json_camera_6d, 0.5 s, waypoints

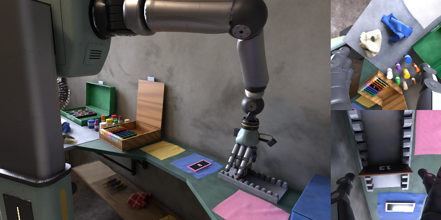R 307 208 805, -1 97 24, -71 16 -69, 123, tips 0 -71 145, 23 101 131, 0 70 146, -23 100 132. L -603 -147 1176, -3 97 23, 8 -23 97, 126, tips 0 76 145, 23 -74 147, 0 -74 147, -23 -74 147. Base. Camera 454, 2 -97 -24
{"right": {"position": [0.307, 0.208, 0.805], "rotation": [0.707, 0.176, -0.685, -0.707, 0.158, -0.689], "gripper": 0.123, "thumb": [0.000, -0.071, 0.145], "index": [0.023, 0.101, 0.131], "middle": [0.000, 0.070, 0.146], "ring": [-0.023, 0.100, 0.132]}, "left": {"position": [-0.603, -0.147, 1.176], "rotation": [-0.996, -0.044, 0.073, 0.082, -0.229, 0.970], "gripper": 0.126, "thumb": [0.000, 0.076, 0.145], "index": [0.023, -0.074, 0.147], "middle": [0.000, -0.074, 0.147], "ring": [-0.023, -0.074, 0.147]}, "base": [0.000, 0.000, 0.000]}

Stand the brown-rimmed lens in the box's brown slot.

{"right": {"position": [0.306, 0.217, 0.808], "rotation": [0.707, 0.183, -0.683, -0.707, 0.152, -0.691], "gripper": 0.123, "thumb": [0.000, -0.071, 0.145], "index": [0.023, 0.103, 0.128], "middle": [0.000, 0.070, 0.146], "ring": [-0.023, 0.104, 0.128]}, "left": {"position": [-0.603, -0.148, 1.176], "rotation": [-0.996, -0.044, 0.073, 0.081, -0.230, 0.970], "gripper": 0.126, "thumb": [0.000, 0.076, 0.145], "index": [0.023, -0.074, 0.147], "middle": [0.000, -0.074, 0.147], "ring": [-0.023, -0.074, 0.147]}, "base": [0.000, 0.000, 0.000]}
